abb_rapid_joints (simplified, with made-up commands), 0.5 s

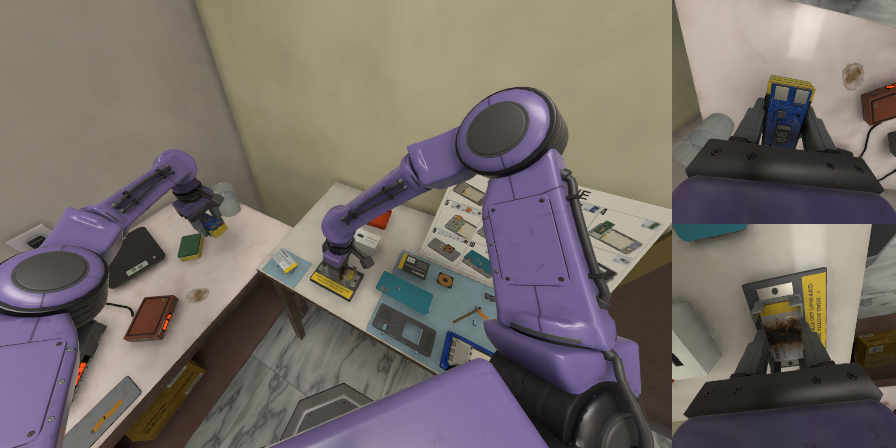R joints 131 13 26 110 -38 -43 21, 454 -140 34, 0 0 -100, -67 74 0, 46. L joints 99 11 54 34 -27 -96 88, 683 202 109, 0 0 -100, -67 74 0, 51. Torso joints 715. Base. Head -18 48. Camera 126 -24 629, 64 -21 -74, -31 -95 0
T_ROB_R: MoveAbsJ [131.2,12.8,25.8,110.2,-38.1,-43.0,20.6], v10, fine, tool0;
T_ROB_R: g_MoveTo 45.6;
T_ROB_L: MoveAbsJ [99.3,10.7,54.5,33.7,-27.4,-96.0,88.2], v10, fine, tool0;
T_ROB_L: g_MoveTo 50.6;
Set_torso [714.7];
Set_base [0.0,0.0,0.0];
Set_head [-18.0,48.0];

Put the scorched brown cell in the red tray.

T_ROB_R: MoveAbsJ [135.2,14.6,27.0,111.5,-35.0,-47.1,20.3], v50, fine, tool0;
T_ROB_R: g_MoveTo 37.7;
T_ROB_L: MoveAbsJ [99.5,10.9,54.5,34.3,-27.4,-95.9,88.3], v10, fine, tool0;
T_ROB_L: g_MoveTo 42.0;
